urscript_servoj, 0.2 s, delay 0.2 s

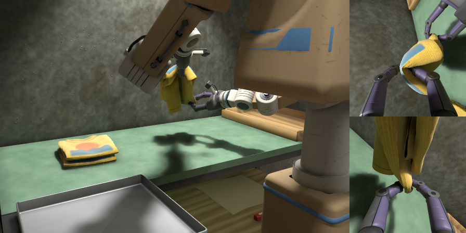R joints 38 7 -79 60 36 -22 102, 601 -49 940, 94 26 -20, 33 -76 56, 2, tips 0 -7 148, 0 11 149. L joints 46 11 -45 93 -29 -57 62, 581 25 1070, 77 -38 -51, -48 18 -86, 2, tips 0 6 147, 0 -12 147. Torso joints 591. Base. Camera -389 614 1175, 84 -49 -24, -51 -86 1
servoj([0.6703, 0.1225, -1.3813, 1.0544, 0.6275, -0.3904, 1.7853]) # right
rq_move(252) # right
set_thumb([0.000, -0.007, 0.148]) # right
set_index([0.000, 0.011, 0.149]) # right
servoj([0.8037, 0.1947, -0.7884, 1.6194, -0.4986, -0.9977, 1.0811]) # left
rq_move(252) # left
set_thumb([0.000, 0.006, 0.147]) # left
set_index([0.000, -0.012, 0.147]) # left
set_torso([0.591])
set_base([0.000, 0.000, 0.0000])

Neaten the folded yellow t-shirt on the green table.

servoj([0.6775, 0.1329, -1.3845, 1.0565, 0.6088, -0.3835, 1.7836]) # right
rq_move(255) # right
set_thumb([0.000, 0.007, 0.140]) # right
set_index([0.000, -0.012, 0.138]) # right
servoj([0.7985, 0.2013, -0.7923, 1.6239, -0.4918, -0.9938, 1.0784]) # left
rq_move(255) # left
set_thumb([0.000, -0.015, 0.135]) # left
set_index([0.000, 0.019, 0.131]) # left
